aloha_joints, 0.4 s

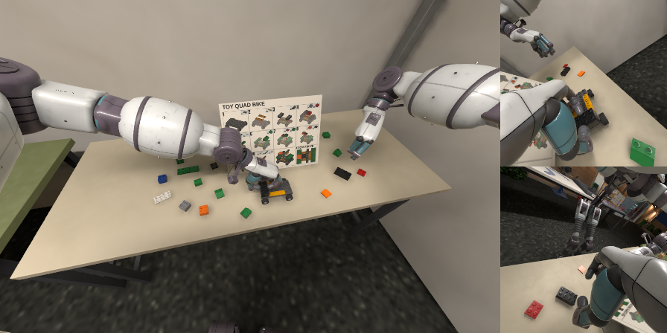R joints 118 48 -103 72 124 -98 -125, 723 -356 127, 0 -1 -100, -85 53 -1, 26, tips 24 26 133, 25 90 135, 9 55 93. L joints 120 41 -118 118 72 -29 10, 573 -6 43, -2 0 -100, -28 96 0, 14, tips 24 -34 133, 27 -80 135, 9 -56 78. Torso joints 419. Base. Head 6 51. Camera 218 8 605, 63 7 -77, 11 -99 0
[2.095, 0.710, -2.054, 2.059, 1.260, -0.511, 0.173, 0.11, 0.024, -0.034, 0.133, 0.027, -0.080, 0.135, 0.009, -0.056, 0.078, 2.060, 0.830, -1.798, 1.257, 2.159, -1.716, -2.178, 0.22, 0.024, 0.026, 0.133, 0.025, 0.090, 0.135, 0.009, 0.055, 0.093, 0.419, 0.000, 0.000, 0.000, 0.109, 0.885]

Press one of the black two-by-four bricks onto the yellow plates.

[2.101, 0.712, -2.050, 2.064, 1.268, -0.517, 0.169, 0.00, 0.025, -0.046, 0.129, 0.029, -0.066, 0.129, 0.009, -0.056, 0.078, 2.060, 0.831, -1.798, 1.258, 2.159, -1.716, -2.177, 0.22, 0.024, 0.026, 0.133, 0.025, 0.090, 0.135, 0.008, 0.054, 0.093, 0.419, 0.000, 0.000, 0.000, 0.109, 0.885]
